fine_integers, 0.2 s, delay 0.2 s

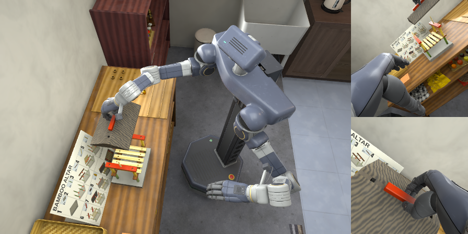R 628 -96 410, -1 0 -100, 86 -51 -1, 12, tips 15 35 123, 23 62 125, 6 62 125, -10 43 56, -22 42 51. L 313 410 395, 19 -15 -97, -77 60 -24, 96, tips 15 12 123, 21 -106 124, 4 -106 125, -13 -107 122, -28 -104 102. Base. Camera 589 567 1374, -21 -49 -85, -92 39 0
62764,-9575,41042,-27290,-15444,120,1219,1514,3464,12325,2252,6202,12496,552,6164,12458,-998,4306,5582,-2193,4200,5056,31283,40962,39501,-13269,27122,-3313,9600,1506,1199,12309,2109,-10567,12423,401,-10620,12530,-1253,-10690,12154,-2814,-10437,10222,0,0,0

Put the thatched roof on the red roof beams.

62820,-919,39148,-27276,-15460,78,0,1741,5948,11237,2130,4808,11949,522,4898,11878,-1010,4331,5574,-2126,4119,5119,31268,40950,39485,-13265,27117,-3309,9600,1506,1199,12309,2109,-10567,12423,401,-10620,12530,-1253,-10690,12154,-2814,-10437,10222,2,-4,1
